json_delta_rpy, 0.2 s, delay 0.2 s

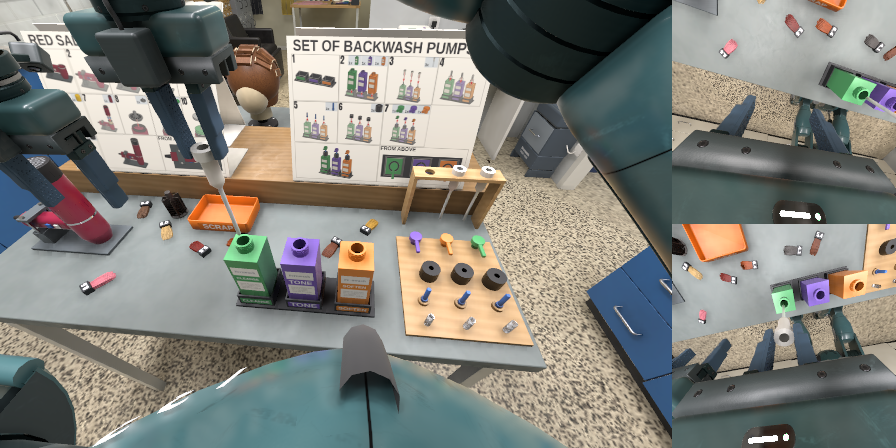R 362 182 317, 2 -1 -100, 1 -100 1, 26. L 331 351 257, 1 0 -100, 6 -100 0, 76. Base. Head 5 46. Camera 109 7 466, 69 6 -72, 9 -100 0

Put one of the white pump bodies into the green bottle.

{"right": {"position": {"x": -0.1, "y": 0.0, "z": -30.4}, "grip": 0.10}}
